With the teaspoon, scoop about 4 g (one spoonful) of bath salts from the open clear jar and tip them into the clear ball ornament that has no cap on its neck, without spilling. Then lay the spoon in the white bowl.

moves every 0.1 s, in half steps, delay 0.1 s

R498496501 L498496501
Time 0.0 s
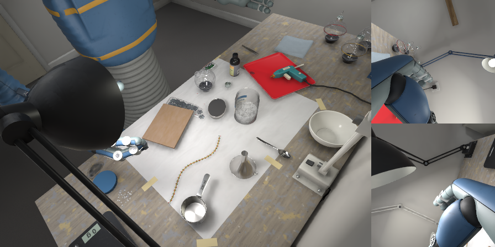C551 R442611353595483528532533411154t526483696i537667699m507668700r478668694e347514370 L556610503513483402404472492154t526517696i537333699m507332700r478331694e548529605

hold
Re504504500 Le501500497
Re503504503 L498496501e498500501
Re500504504 Le495502504
R497496503e499506507 Le494502507
Re495504509 L496494502e493504510
R498494501e495506509 Le491504510
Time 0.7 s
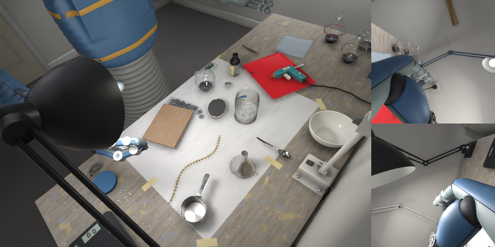C551 R442611353595484528532533411154t526483696i537667699m507668700r478668694e346514370 L556610503513483402404472492154t526517696i537333699m507332700r478331694e547529606

Re494508511 Le490506511
Re493510514 Le488506512
Re493510514 Le486506513
Re491510515 Le487504510
Re494510516 Le485504506
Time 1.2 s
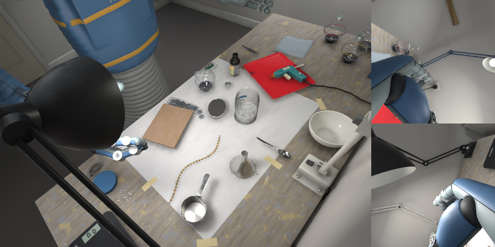C551 R442611353595484528532534411154t526483696i537667699m507668700r478668694e343514373 L556610503513484402404472492154t526517696i537333699m507332700r478331694e545529610

Re492512517 Le485504505
Re493514518 Le484504503
R498496501e493514518 L498496501e482504504
Re493514518 Le481502502
Re495514518 Le483504501
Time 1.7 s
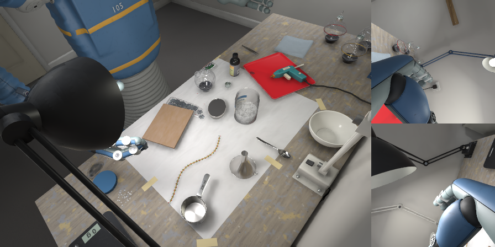C551 R442611353595484528532533411154t526483696i537667699m507668700r478668694e341515378 L556610503513483402404472492154t526517696i537333699m507332700r478331694e541529611

R498498501e496514515 Le486504497
Re499512512 Le490506498
Re501512506 L498498501e492506497
Le497506497
hold
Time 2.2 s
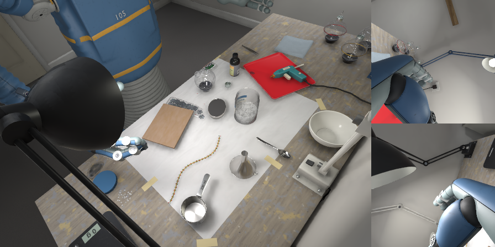C551 R442611353595484528532533411154t526483696i537667699m507668700r478668694e339516381 L556610503513483402404472492154t526517696i537333698m507332700r478331694e537528612

hold
hold
hold
Ri498500500m500490500r500498500
Ri495500500m500459492r500469500
Ri492500499m501421463r501419478
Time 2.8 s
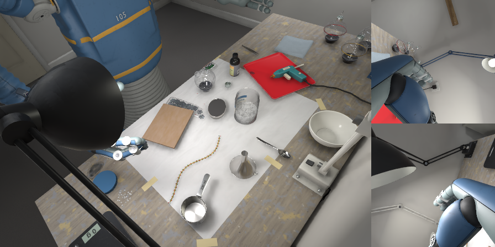C551 R442611353595484528532533411154t526483696i536667698m507660699r478666694e339516382 L556610503513483402404472492154t526517696i537333698m507332700r478331694e537528612

Ri492500499m503421430r503405432
Rm504454440r503440419
Rm502486469r503482443
Rm501496489r501499479
Rm500499492r500500494
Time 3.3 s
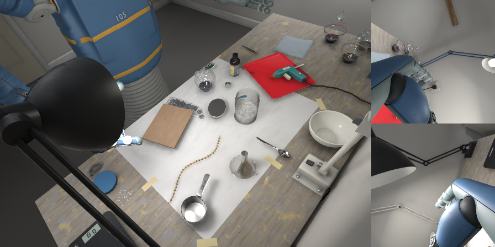C551 R442611353595484528532533411109t527482696i527663699m510571627r482564610e339516382 L556610503513483402404472492154t526517696i537333698m507332700r478331694e537529612

R499498503t500504501i500495501
R506498504499500503500t500512502i500487501m500500497
R513500505499502507500
R532500508497502514500t500513500i500494498
R549500511495504519500t500511500i500492499
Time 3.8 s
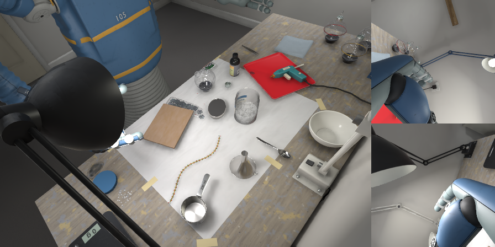C551 R443612353595486527531534411090t527494698i527650700m511570620r481565607e340516382 L556610503513483402404472492154t526517696i537333698m507332700r478331694e537529612

R570502515493504529500t500511500i500488500 L499498503
R587504519492506536500t500512500i500487500
R599504522490508542500t500511500i500487500e628422588
R605506526490508546500t500510500i500488500e643422608
R607506525490508546500t500510500i500488496e650428624
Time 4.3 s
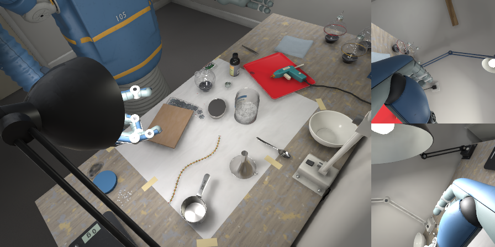C551 R460614356597508524520535408062t527513698i527631700m511570620r481564607e355504392 L556610503514483402404472491154t526517696i537333699m507332700r478331694e537529612

R609506524490508546500t500509500i501488489e649438636
R611506524490510546500t500509498i503488480
R611506524488510547500t500509493i503490484
R611506524488510547500t501510487i502490492
R611506524488510547500t501507487i501490498
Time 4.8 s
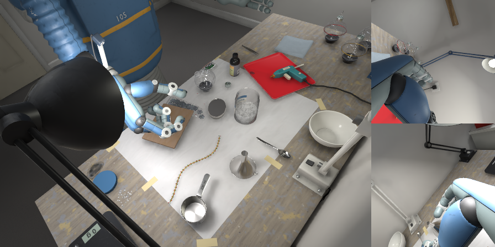C551 R483619360590541518504533406036t527529693i530610679m511570620r481564607e384492418 L556610504514483402404472492154t526517696i537333698m507332700r478331694e537529612

R613506523488510547500i501494499
R613508525488510547500t501510490i500496500
R614510522487510545500t501511493i500498500
R616514521489510544500t501510495i500498500
R618522520489508544500t501507499
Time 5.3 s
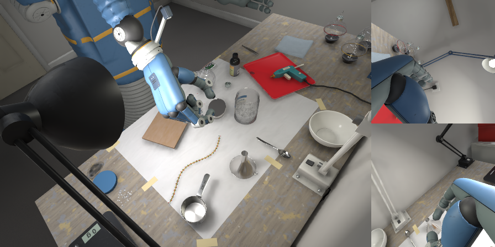C551 R506623364572569510489525404017t529543677i531602678m511570620r481564607e407492445 L556610504514483402404472491154t526517696i537333698m507332700r478331694e537529612

R617528519489508544500t501504500e596588541
R616534515487506541500t501505499i501497499m500500498r500500498e586600502
R611538510486508539500t500498500i500499500m500501500r501500500e575610467
R601538506487506534500t500502499i501495499m500500498r500500498e567620449
R590534502489506529500t499500500i500501500m500500501r500500501e561628440
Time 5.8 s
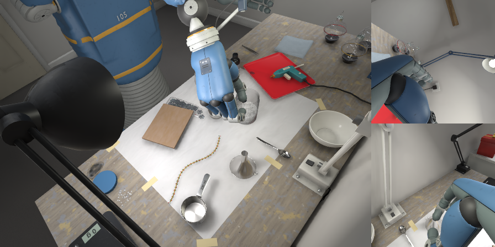C551 R529632367545589502477514404011t530548676i532600678m511570619r482564606e424508452 L556610504514483402404472491154t526517696i537333698m507332700r478331694e537528612

R581530500489504525500t500501500e555636441
R570528500491502519500e551640447
R561526500492502517500e549650457
R549524498495502513500e545654469
R539518498496500511500e538646481
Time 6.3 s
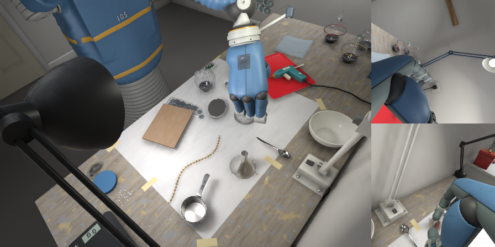C551 R544639367526596495472503404010t530550676i532601678m511570619r481565606e435534441 L556610504514483402404472492154t526517696i537333698m507332700r478331694e537528612

R525514498498500505500e528624490
Re516580493
hold
R495498498
hold
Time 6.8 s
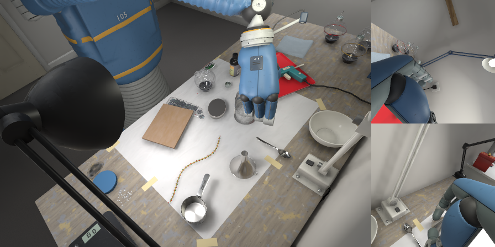C551 R549641367521598494471500404010t530550676i532601678m511570619r481565606e440552439 L556610504513483402404472492154t526517696i537333698m507332700r478331694e537528612

hold
hold
R494500501e506542499 L497502499e503508497
R494510501e506554499 L496512500e503520497
R492528501e507570501 L496528500e501536497
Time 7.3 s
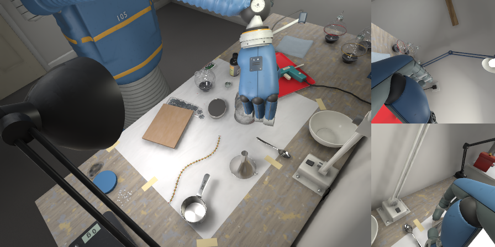C551 R549642366522597494471500404010t530550676i532601678m511570619r481565606e440551439 L556611504513483402404472492154t526517696i537333698m507332700r478331694e537529612

R493544503e506584499 L496542502e501550497
R493558503e506594499 L498556501e504566498
R495568502e508600499 L498568501e510578498
R494564501e508596499 L497564499e510576498
R494558501e506592499 L497558499e507568497
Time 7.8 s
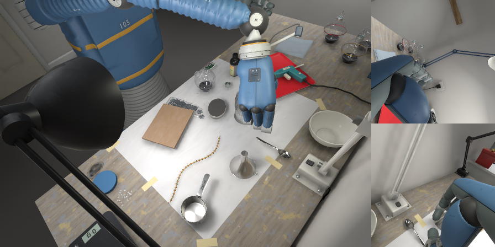C551 R549653366522597494471500404010t530550676i532601678m511570619r481565606e440561439 L556622504513483402404472492154t526517696i537333698m507332700r478331694e537538612

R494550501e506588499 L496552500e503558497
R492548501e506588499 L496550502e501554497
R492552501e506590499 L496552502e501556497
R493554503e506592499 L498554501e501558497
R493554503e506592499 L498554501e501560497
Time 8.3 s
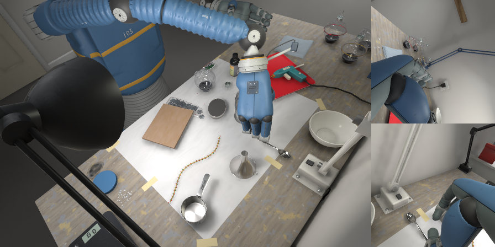C551 R549665366522597494471500404010t530550676i532601678m511570619r481565606e440573439 L556634504513482402404472492154t526517696i537333698m507332700r478331694e538551612

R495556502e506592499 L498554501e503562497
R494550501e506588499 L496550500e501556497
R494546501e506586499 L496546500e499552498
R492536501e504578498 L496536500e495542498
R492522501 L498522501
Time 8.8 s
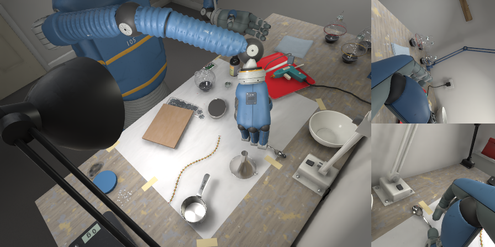C551 R549677366522597494471500404010t530550676i532601678m511570619r481565606e440585439 L556646504513483402404472492154t526517696i537333698m507332700r478331694e538563612

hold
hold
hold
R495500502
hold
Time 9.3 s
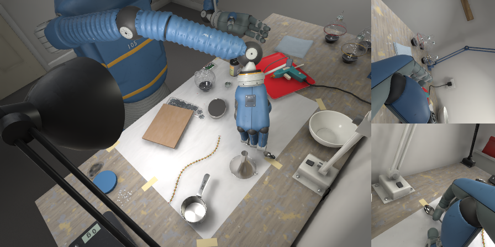C551 R549679366522597494471500404010t530550676i532601678m511570619r481565606e440588439 L556648504513483402404472492154t526517696i537333698m507332700r478331694e537566612

hold
R487496501498500501500
R478496501t500502500i500498500m500500499r500500499e499502492
R463496501t500501500i500499500m500500501r500500501e490474482
R451496502500502500500t500503499i500498499m500500499r500500499e479456477
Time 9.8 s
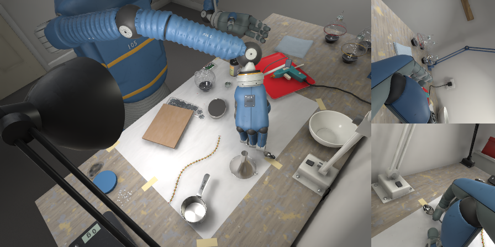C551 R548679366522597493471499404009t530550676i532600678m511570619r481565606e439587439 L556648504513483402404472492154t526517696i537333698m507332700r478331694e537566612

R438498503t500499500i499500500m500500501r500500501e472446471
R436498508t500501500i500498500m500500499r500500499e468448466
R439500509501502502500t500503499i500496499m500500495r500500495e470462467
R446502511t500500501i500500501m500500501r500500501e478474475
R460504509m500500502r500500502
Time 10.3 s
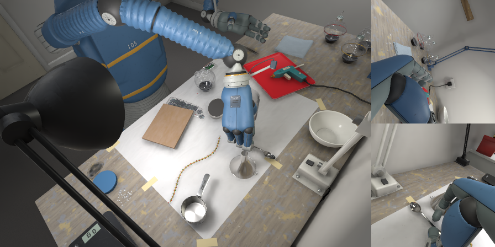C551 R536679367522597492470499405005t530553675i532597677m511570616r481565603e432572434 L556648504513482402404472492154t526517696i537333698m507332700r478331694e537566612

R472504506
R484500503t500498501
R490498502
R494496501t500499500
hold
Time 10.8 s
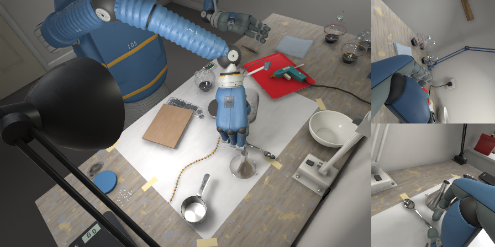C551 R532680368522597492470499405008t530551677i532599679m511570619r481565606e429567432 L556648504513483402404472492154t526517696i537333698m507332700r478331694e537566612

Rt500500499
hold
hold
hold
R494494501
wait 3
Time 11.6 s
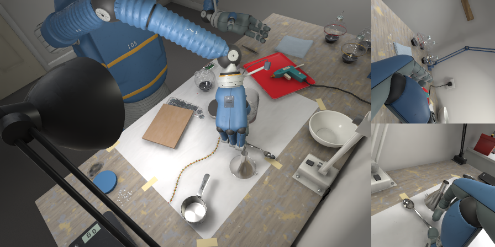C551 R531680368521597492470499405008t530551676i532599679m511570619r481565606e429567432 L556648504513483402404472492154t526517696i537333698m507332700r478331694e537566612

hold
R497500499
R497504499
R497510499
R497516499
R497514499
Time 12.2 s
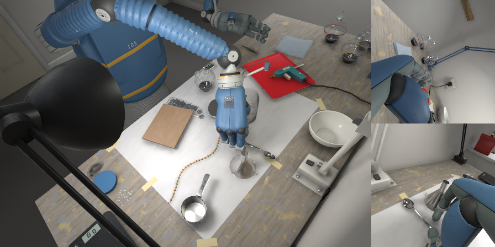C551 R531681368521597493470499405008t530551676i532599679m511570619r481565606e429567432 L556648504513483402404472492154t526517696i537333698m507332700r478331694e537566612

R497510499
R498504501
R496500502
hold
hold
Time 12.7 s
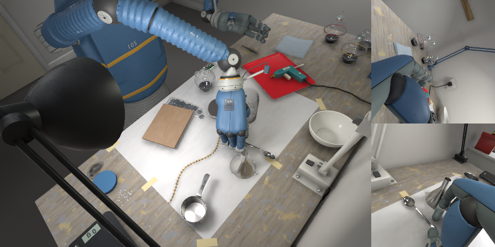C551 R532683368521597492470499405008t530551676i532599679m511570619r481565606e430569432 L556648504513483402404472492154t526517696i537333698m507332700r478331694e537566612

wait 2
R498500501
hold
R496502500
R496502500
R496502500
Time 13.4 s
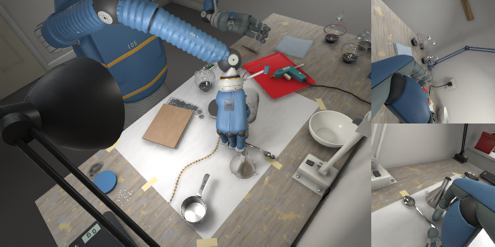C551 R532684368521597492470499405008t530551676i532599679m511570619r481565606e430569432 L556648504513483402404472492154t526517696i537333698m507332700r478331694e537566612

R498502501
hold
hold
Rt500504500i500496500
R496500502t500505500i501495500
